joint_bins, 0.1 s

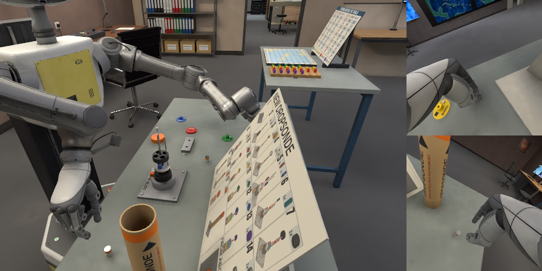R joints 113 69 -124 119 -110 80 -30, 534 -349 103, 17 2 -98, 27 -96 3, 16, tips 15 28 134, 16 74 135, 7 47 81, -11 44 71. L joints 60 41 -59 79 40 -57 77, 837 195 29, 11 -28 -95, -96 -28 -3, 2, tips 17 -39 134, 17 -65 135, 7 -49 68, -11 -47 60. Torso joints 592. Base. Camera 933 -574 566, -37 77 -52, 90 43 -1

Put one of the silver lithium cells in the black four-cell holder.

128 128 128 128 128 128 128 40 128 128 128 128 128 128 128 128 128 128 128 128 129 130 130 132 130 124 128 1 128 128 128 128 128 128 128 128 128 128 128 128 128 128 128 128
